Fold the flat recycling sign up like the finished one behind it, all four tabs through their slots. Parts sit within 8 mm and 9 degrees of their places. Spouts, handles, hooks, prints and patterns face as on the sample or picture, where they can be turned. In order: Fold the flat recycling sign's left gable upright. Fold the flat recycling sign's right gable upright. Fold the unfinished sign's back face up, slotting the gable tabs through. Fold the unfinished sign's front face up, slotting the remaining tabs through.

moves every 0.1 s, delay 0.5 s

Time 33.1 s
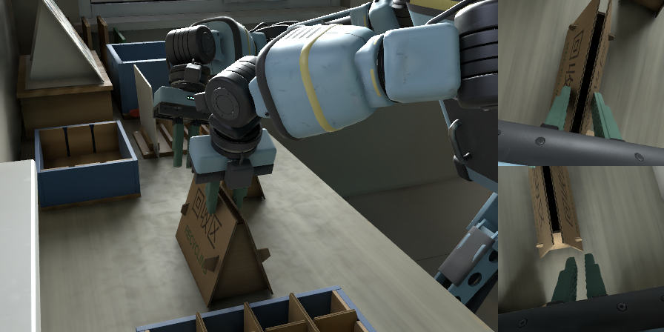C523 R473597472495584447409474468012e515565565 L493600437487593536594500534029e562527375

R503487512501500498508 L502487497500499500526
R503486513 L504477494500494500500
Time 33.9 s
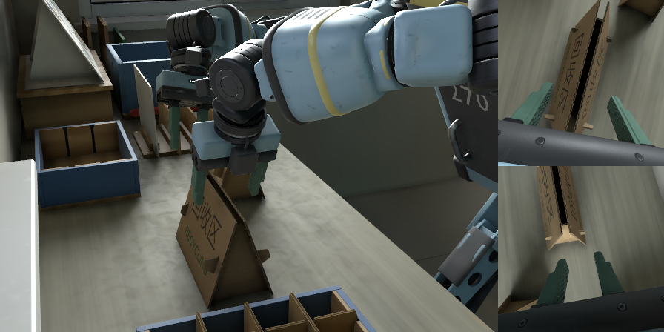C523 R474590479498585448408478468044e517561570 L495591434484593534591501542080e565520372

R502492507501500498500 L519491491501487500500
R501496504 L510496496501492500500
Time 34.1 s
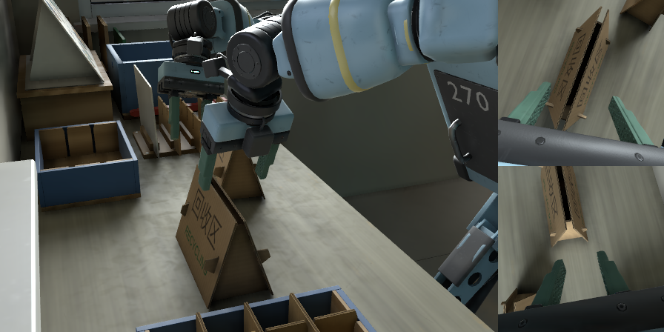C523 R475586482499585448408479468052e517560572 L499584431480592533586501551085e570514368

hold
hold
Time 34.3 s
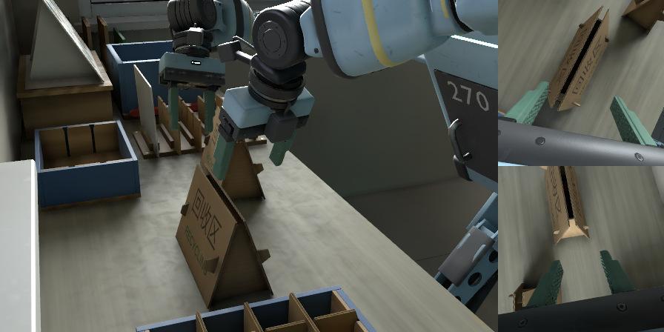C523 R476584484500586449407481468060e518558573 L506579428476592531580501559089e577507364

hold
R500500500 L500500500
